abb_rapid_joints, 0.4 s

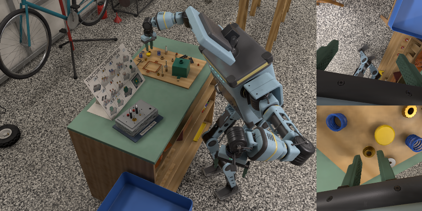R joints 101 98 -93 68 98 -75 -138, 281 -764 50, 0 0 -100, 95 30 1, 29. L joints 96 87 -46 107 97 -114 65, 374 512 257, 0 0 -100, 70 -72 0, 110. Torso joints 426. Base. Camera 897 1117 1399, -24 -67 -70, -93 37 -4
T_ROB_R: MoveAbsJ [101.2,98.4,-93.4,68.4,98.4,-75.1,-138.4], vmax, fine, tool0;
T_ROB_R: g_MoveTo 29.4;
T_ROB_L: MoveAbsJ [95.6,86.7,-46.1,106.6,96.5,-114.4,65.2], vmax, fine, tool0;
T_ROB_L: g_MoveTo 110.0;
Set_torso [426.1];
Set_base [0.0,0.0,0.0];

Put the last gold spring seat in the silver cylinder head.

T_ROB_R: MoveAbsJ [99.4,97.2,-96.1,67.3,100.6,-71.3,-139.1], vmax, fine, tool0;
Set_base [-0.1,0.0,0.0];
